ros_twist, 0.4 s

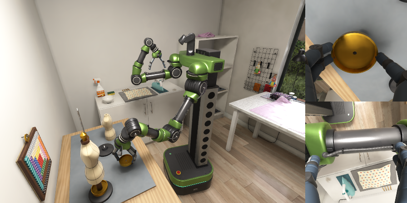R 252 -228 1283, 0 0 -100, 100 0 0, 126, tips 0 -75 146, 12 74 147, -12 74 147. L 627 474 930, 0 0 -100, 95 -31 0, 72, tips 0 43 145, 12 -46 146, -12 -46 147. Base. Camera 575 1137 1599, -17 -89 -43, -98 21 -5

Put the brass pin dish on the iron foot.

right_twist: {linear: {x: 0.001, y: 0.000, z: 0.000}, angular: {x: 0.00, y: 0.00, z: 0.00}}
right_gripper: {position: 0.126}
right_thumb: {thumb_x: 0.000, thumb_y: 0.000, thumb_z: 0.000}
right_index: {index_x: 0.000, index_y: 0.000, index_z: 0.000}
right_middle: {middle_x: 0.000, middle_y: 0.000, middle_z: 0.000}
left_twist: {linear: {x: 0.142, y: -0.184, z: 0.018}, angular: {x: 0.01, y: -0.01, z: -0.19}}
left_gripper: {position: 0.058}
left_thumb: {thumb_x: 0.000, thumb_y: 0.000, thumb_z: 0.000}
left_index: {index_x: 0.000, index_y: 0.000, index_z: 0.000}
left_middle: {middle_x: 0.000, middle_y: 0.000, middle_z: 0.000}
cmd_vel: {linear: {x: 0.000, y: 0.000}, angular: {z: 0.000}}
